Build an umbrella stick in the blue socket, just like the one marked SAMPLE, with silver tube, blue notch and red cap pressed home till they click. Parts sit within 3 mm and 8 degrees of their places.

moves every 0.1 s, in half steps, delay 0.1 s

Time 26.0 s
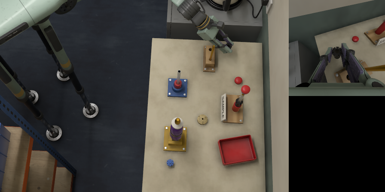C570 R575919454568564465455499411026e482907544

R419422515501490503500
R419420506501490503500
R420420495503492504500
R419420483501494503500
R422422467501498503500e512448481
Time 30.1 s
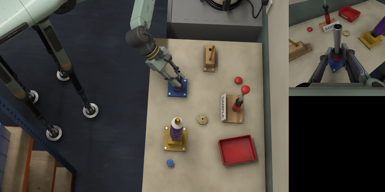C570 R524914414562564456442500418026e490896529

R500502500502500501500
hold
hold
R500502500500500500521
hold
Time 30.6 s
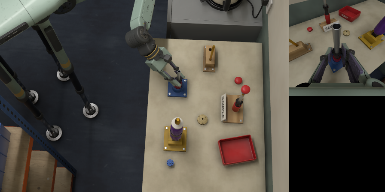C570 R524914414562565456442500418028e490896529

hold
hold
hold
hold
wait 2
R495484504
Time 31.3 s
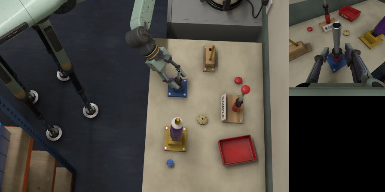C570 R524914414562565456442500418047e490896529

R489468508
R478466513500498500500
R468476519500496500500
R465476538498496499500
R472468560498496499495
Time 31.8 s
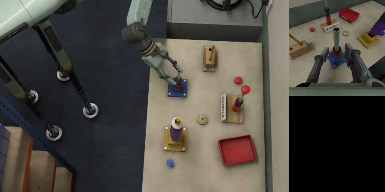C570 R519908418563564457444500417047e489892532

R500462574
R533458577500496500489
R563460570500494500500
R577462560500490500493
R590466548500484500500e494490508
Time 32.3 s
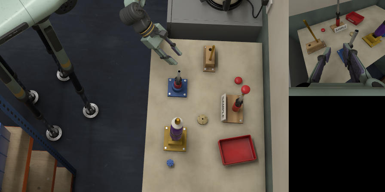C570 R523899434565564458446500416036e483891545

R593470538500478500500e505486491
R592476527500478500500
R588478518500480500500
R568488508500486500500
R550494503500490500500
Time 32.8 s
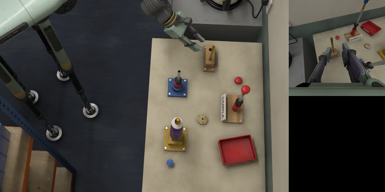C570 R546892443570564469460499408031e483888543

R530500499
R515502497
R505502498501498498500
hold
R500500500
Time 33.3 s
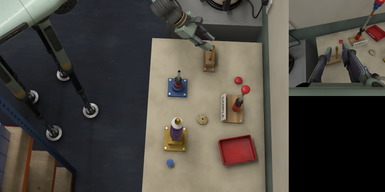C570 R553891443571565473465500406031e485886540

hold
R503502499
R512514495
R523528489
R525532490
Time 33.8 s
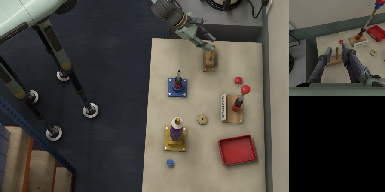C570 R555893443572564473465500406031e485887540

R519524494
R508510497
hold
hold
R500500500500500500469
hold
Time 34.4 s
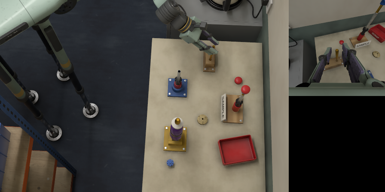C570 R558897442572564473465500406031e486889538

hold
hold
hold
hold
hold
